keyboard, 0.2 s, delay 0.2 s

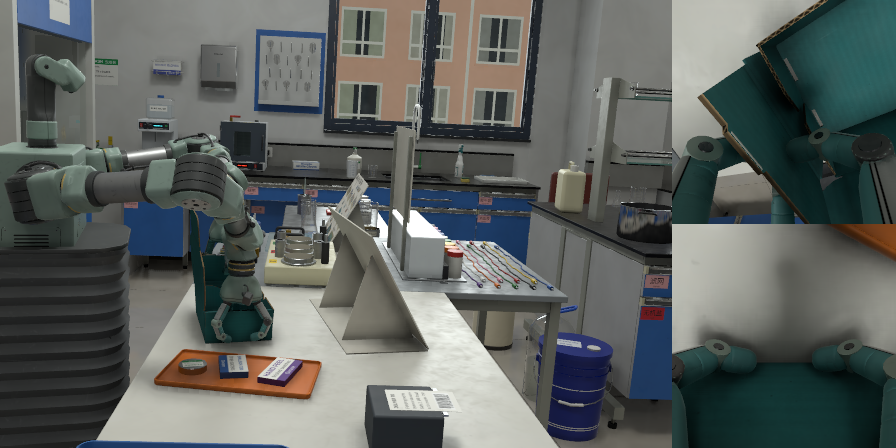R -192 533 1471, 1 100 -5, -97 2 23, 51, tips 0 -33 133, 29 17 135, -30 17 134. L -264 440 1701, -4 99 11, 28 12 -95, 0, tips 0 11 131, 6 -4 132, -5 -4 132. Base. Camera 1389, 1 17 98, 100 -5 0

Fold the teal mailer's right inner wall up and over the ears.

R> z12 thumb 0 -1 1 L> a3 r9 w6 k3 l1 z9 thumb 0 11 5 index 16 -8 8 middle -16 -9 8
